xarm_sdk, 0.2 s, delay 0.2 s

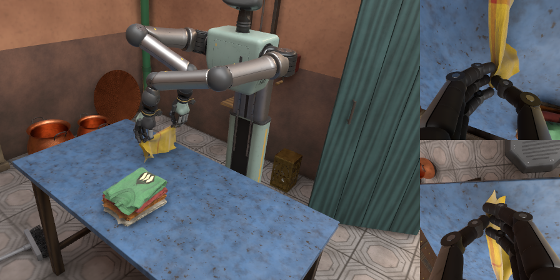R 281 -203 940, 0 -27 -96, 1 96 -27, 0, tips 0 -10 145, 23 -1 144, 0 7 148, -23 -2 146. L 504 -200 943, -1 -27 -96, 0 96 -27, 0, tips 0 10 145, 23 -1 146, 0 -7 148, -23 2 145. Base. Camera 1414 865 1716, -70 -52 -48, -62 78 6
right.set_servo_cartesian([280.5, -202.6, 940.5, -164.2, 0.2, 179.7])
right.set_gripper_position(0)
right.move_thumb(0.0, -9.8, 145.3)
right.move_index(23.0, -1.4, 144.4)
right.move_middle(0.0, 7.1, 148.3)
right.move_ring(-23.0, -2.1, 145.8)
left.set_servo_cartesian([503.7, -199.8, 943.0, -164.4, -0.4, 180.0])
left.set_gripper_position(0)
left.move_thumb(0.0, 10.5, 144.7)
left.move_index(23.0, -1.1, 145.6)
left.move_middle(0.0, -7.2, 147.9)
left.move_ring(-23.0, 1.8, 144.6)
base.move(0.0, 0.0, 0.0)

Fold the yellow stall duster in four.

right.set_servo_cartesian([280.2, -199.9, 936.2, -163.9, 0.0, 179.6])
right.move_thumb(0.0, 1.3, 140.3)
right.move_index(23.0, -0.9, 144.3)
right.move_middle(0.0, -4.1, 143.7)
right.move_ring(-23.0, -5.4, 144.3)
left.set_servo_cartesian([505.4, -196.0, 938.0, -164.2, -0.4, 180.0])
left.move_thumb(0.0, 0.4, 140.3)
left.move_index(23.0, 0.9, 144.3)
left.move_middle(0.0, 2.8, 144.6)
left.move_ring(-23.0, 2.1, 144.4)
base.move(0.0, 0.1, 0.0)
